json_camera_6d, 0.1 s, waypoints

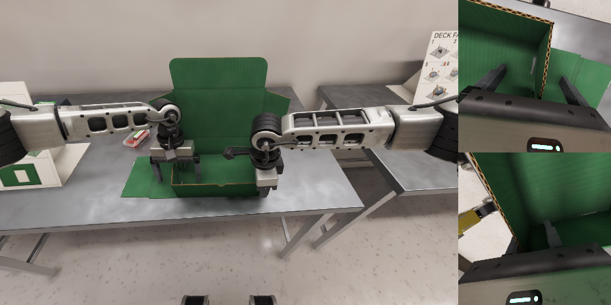R 94 97 509, 10 66 74, -2 -75 67, 39. L -154 79 551, 1 85 53, -100 2 -1, 108. Base. Head 0 48. Camera 479, 0 -67 -74
{"right": {"position": [0.094, 0.097, 0.509], "rotation": [-0.995, 0.076, 0.061, -0.016, -0.746, 0.666], "gripper": 0.039}, "left": {"position": [-0.154, 0.079, 0.551], "rotation": [0.024, 0.525, -0.850, -1.000, 0.023, -0.014], "gripper": 0.108}, "base": [0.000, 0.000, 0.000], "head": [-0.001, 0.839]}

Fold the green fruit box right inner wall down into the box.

{"right": {"position": [0.104, 0.096, 0.511], "rotation": [-0.993, 0.083, 0.085, -0.005, -0.742, 0.670], "gripper": 0.036}, "left": {"position": [-0.165, 0.092, 0.560], "rotation": [0.028, 0.501, -0.865, -1.000, 0.019, -0.022], "gripper": 0.110}, "base": [0.000, 0.000, 0.001], "head": [-0.001, 0.834]}
